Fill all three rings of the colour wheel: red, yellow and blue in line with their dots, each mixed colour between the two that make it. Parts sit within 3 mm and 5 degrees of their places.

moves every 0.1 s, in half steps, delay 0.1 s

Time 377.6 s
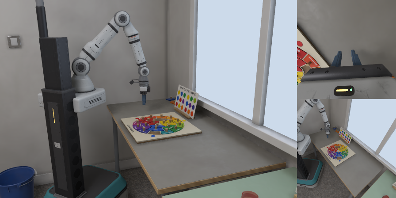C515 R490627699500600500503500600030e457482687

R570504607500484500500
R584504595500484498500
R594502584502482498500
R603502574502482500500
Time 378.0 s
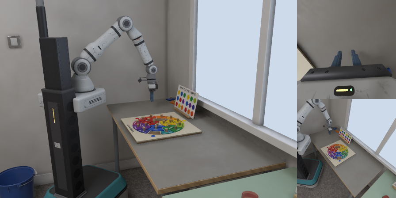C515 R505628721500600499491501600030e460490700

R611502565502484500500
R612504561500484498500
R610502557500484498500
R601504553500488500500
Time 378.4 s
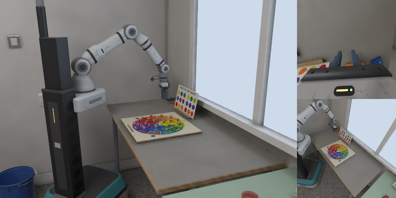C515 R528628735500600500479500598030e468503706

R588504545502492500500
R566506533502494498500
R543504521
R526506512
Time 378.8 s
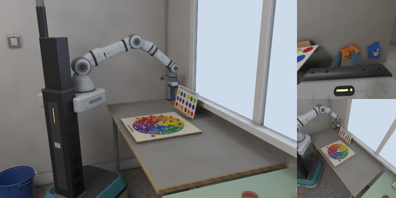C515 R545629744499600500473500596030e474519710

R515506509
R506504503
hold
hold
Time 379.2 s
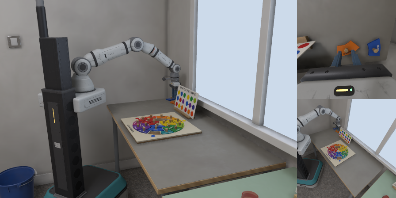C515 R547630746500600500473500596030e476524711

hold
R502510500
R502520500
R502530500
R500534500
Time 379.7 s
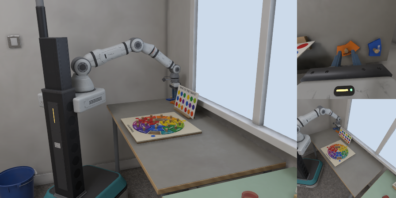C515 R548632746500600500473500596030e476526711

R500530500
R500520500
R500508498
hold
